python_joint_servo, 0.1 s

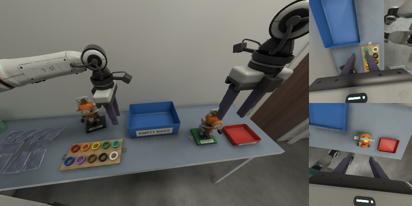R joints 127 37 -113 96 -62 88 32, 461 -186 264, 1 0 -100, 35 -94 0, 72. L joints 101 57 -92 112 -82 95 -15, 418 259 178, 0 0 -100, -94 -34 0, 40. Torso joints 350. Base. Head 13 40. Camera 152 19 528, 75 17 -64, 23 -97 0
right.servo_j([2.209, 0.647, -1.969, 1.674, -1.083, 1.536, 0.565])
right.gripper.move(0.072)
left.servo_j([1.768, 1.001, -1.608, 1.953, -1.423, 1.654, -0.265])
left.gripper.move(0.040)
torso.move(0.350)
base.move(0.000, 0.000, 0.000)
head.move(0.230, 0.699)

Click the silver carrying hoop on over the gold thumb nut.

right.servo_j([2.229, 0.674, -1.962, 1.722, -1.070, 1.550, 0.589])
